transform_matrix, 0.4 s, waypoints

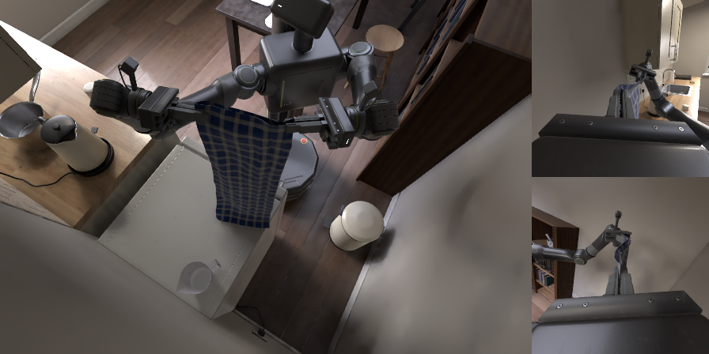R 450 -386 603, 39 92 -7, 85 -34 40, 2. L 533 -216 621, -9 -99 10, -98 7 -19, 3. Camera 836 -354 1103, -38 11 -92, 25 97 1
right matrix: -0.346 0.851 0.394 0.450 0.215 -0.337 0.917 -0.386 0.913 0.402 -0.067 0.603; gripper: 0.002
left matrix: -0.177 -0.980 -0.086 0.533 0.112 0.067 -0.991 -0.216 0.978 -0.186 0.098 0.621; gripper: 0.003

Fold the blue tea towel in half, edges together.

right matrix: -0.349 0.904 0.246 0.412 0.223 -0.175 0.959 -0.362 0.910 0.390 -0.141 0.581; gripper: 0.000
left matrix: -0.175 -0.949 -0.262 0.495 0.113 0.245 -0.963 -0.191 0.978 -0.198 0.064 0.598; gripper: 0.000
